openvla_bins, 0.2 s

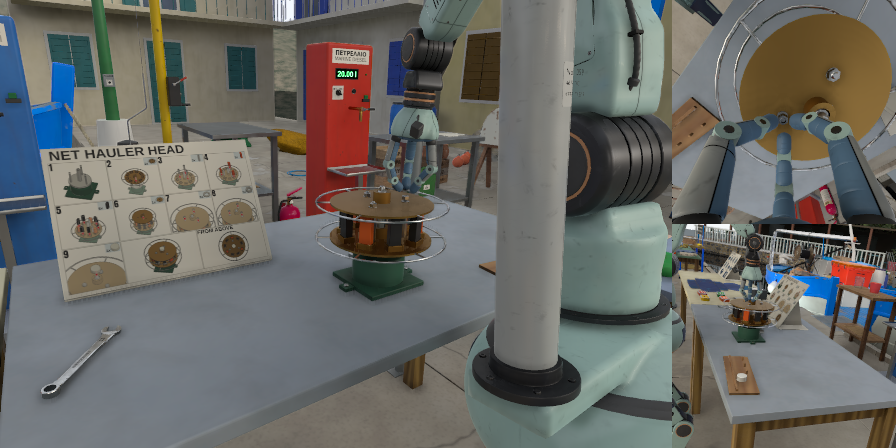R 142 -80 865, -9 95 30, -78 -26 57, 17, tips 0 -16 147, 14 8 147, -14 8 147. Base. Camera 403, 2 -95 -31

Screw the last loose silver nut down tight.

128 129 128 135 60 105 30 128 128 128 128 128 128 128 128 128 128 128 128
